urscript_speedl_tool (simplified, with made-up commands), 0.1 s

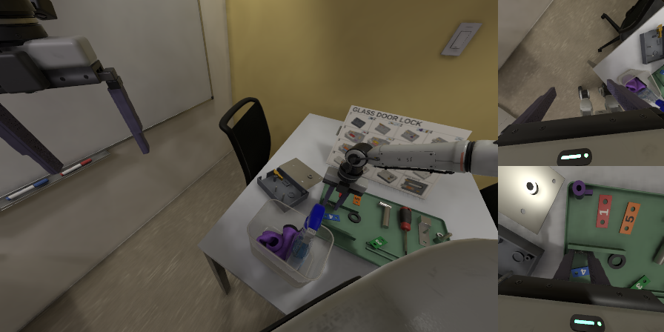R 333 577 392, 0 100 0, 85 0 -52, 33. L -266 189 233, 0 100 0, 92 0 39, 128. Base. Head -23 43. Camera 596, 0 68 73, 100 0 0

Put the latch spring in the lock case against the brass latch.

right: speedl(in_tool([-0.014, -0.004, -0.010, 0.00, 0.00, 0.00]), a=5)
right: rq_move(201)
left: speedl(in_tool([0.000, 0.000, 0.000, 0.00, 0.00, 0.00]), a=5)
left: rq_move(0)
set_base([0.000, 0.000, 0.00])
set_head([0.00, 0.00])
